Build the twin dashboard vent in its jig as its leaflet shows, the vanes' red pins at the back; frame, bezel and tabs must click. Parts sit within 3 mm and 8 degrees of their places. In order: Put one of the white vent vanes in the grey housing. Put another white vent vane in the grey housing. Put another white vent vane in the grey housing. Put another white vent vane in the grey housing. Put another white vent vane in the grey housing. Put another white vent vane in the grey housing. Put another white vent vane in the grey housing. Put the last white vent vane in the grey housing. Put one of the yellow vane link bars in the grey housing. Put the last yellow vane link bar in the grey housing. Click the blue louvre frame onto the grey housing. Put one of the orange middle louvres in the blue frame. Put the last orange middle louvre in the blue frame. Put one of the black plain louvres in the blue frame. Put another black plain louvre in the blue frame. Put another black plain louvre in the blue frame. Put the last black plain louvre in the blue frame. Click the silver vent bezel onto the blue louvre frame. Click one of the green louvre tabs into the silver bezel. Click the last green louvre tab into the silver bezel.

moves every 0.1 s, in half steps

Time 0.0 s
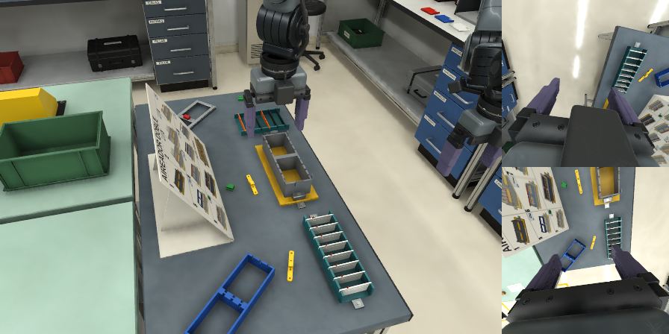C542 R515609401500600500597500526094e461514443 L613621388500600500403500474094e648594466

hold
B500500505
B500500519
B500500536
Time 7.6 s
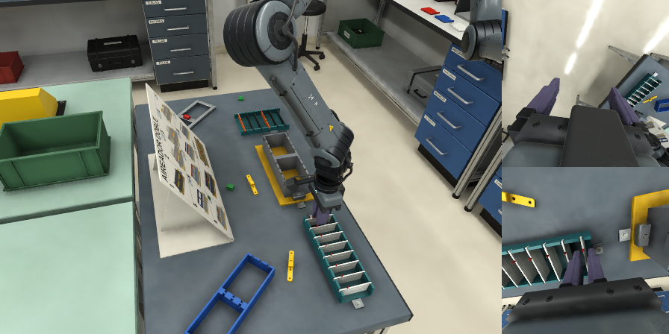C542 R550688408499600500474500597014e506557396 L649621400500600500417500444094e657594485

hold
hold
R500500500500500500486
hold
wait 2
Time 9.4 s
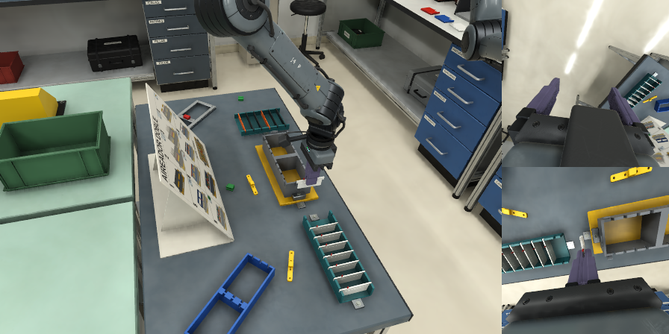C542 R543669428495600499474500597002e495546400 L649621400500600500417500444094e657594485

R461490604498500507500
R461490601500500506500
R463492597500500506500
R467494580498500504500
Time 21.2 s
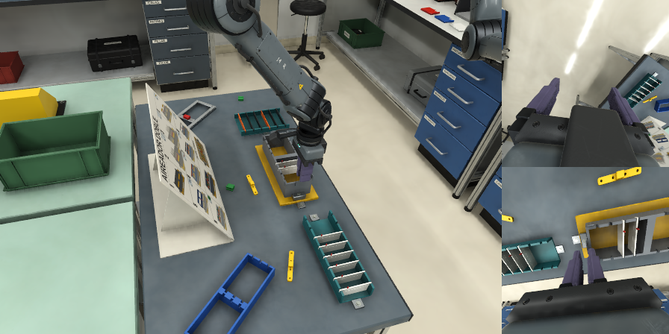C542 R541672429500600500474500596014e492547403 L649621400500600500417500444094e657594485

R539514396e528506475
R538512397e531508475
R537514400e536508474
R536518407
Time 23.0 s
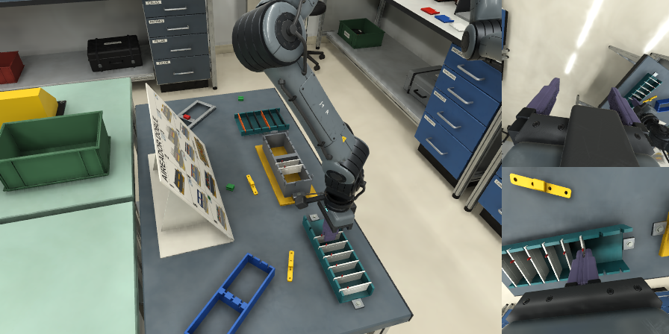C542 R554689393500600500474500596002e510557394 L649621400500600500417500444094e657594485

hold
R500498500
R500486500
R500472500
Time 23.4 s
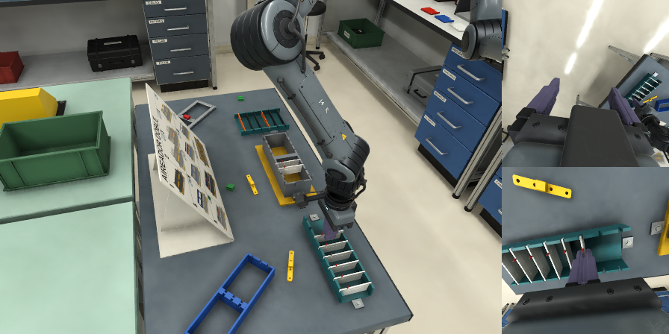C542 R554686393500600500474500597002e509557394 L649621400500600500417500444094e657594485

R499454501
R495442507
R490450522
R485466543500500503500e476476506
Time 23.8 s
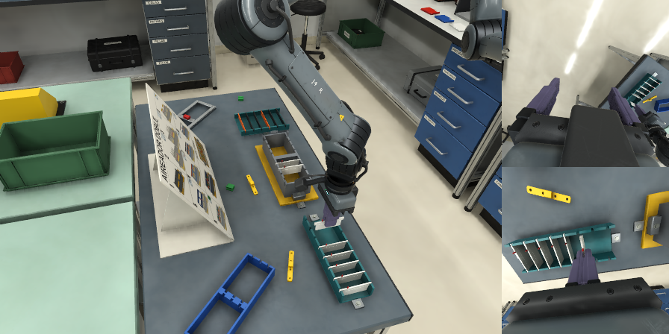C542 R553676397499600500474500597002e503550395 L649621400500600500417500444094e657594485

R476478567e480486510
R471482582498500504500
R463482591500500506500
R464482593500500506500
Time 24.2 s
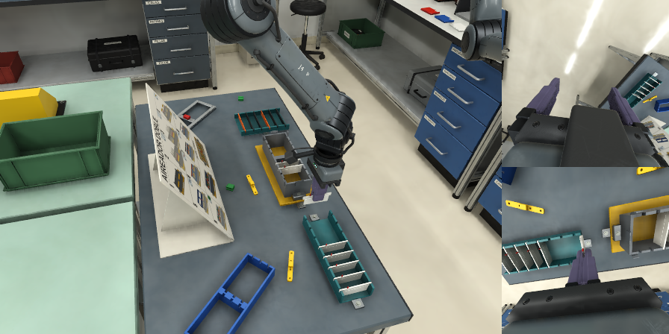C542 R546671415496600499474500597002e497547398 L649621400500600500417500444094e657594485

R464484593500500506500
R466484594500500506500
R466484589498500504500
R467486583498500504500
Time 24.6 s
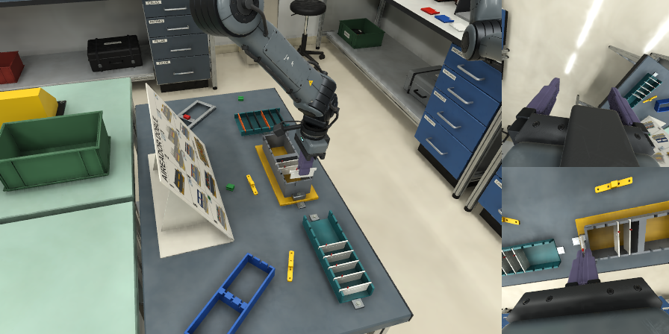C542 R539668433492600498474500597002e493547403 L649621400500600500417500444094e657594485

R473492566498500504500e497508508
R483502547500500503500
R491514526
R493520514
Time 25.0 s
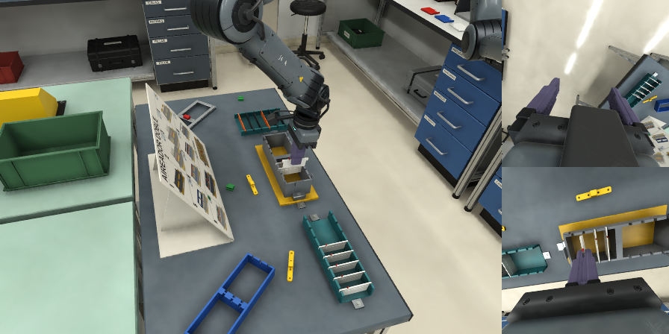C542 R535669444490599498474500597002e493550404 L649621400500600500417500444094e657594485

R500514506
hold
hold
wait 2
R501510499499500501500
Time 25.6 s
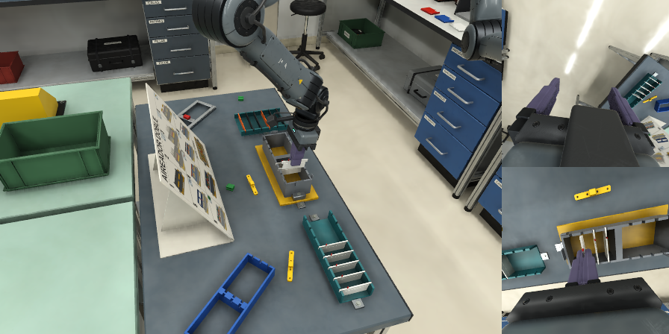C542 R535670445490599498474500597002e493551404 L649621400500600500417500444094e657594485

R501522499
R500528500
R500526500
R504518502
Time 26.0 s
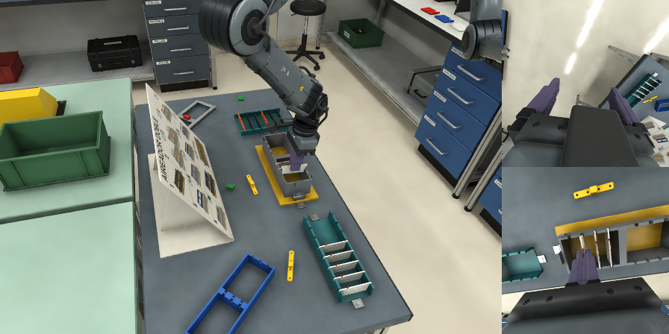C542 R535675445489599497474500597002e496555404 L649621400500600500417500444094e657594485

R510510502
R506506500
R503508500500500497500
R499516501502500490500
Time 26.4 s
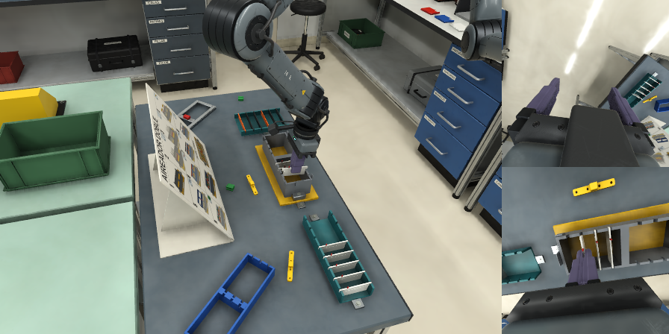C542 R536677445490599497474500597002e497557404 L649621400500600500417500444094e657594485

R497520500505500485500
R499516499504500486500
R499512499501500492500
hold
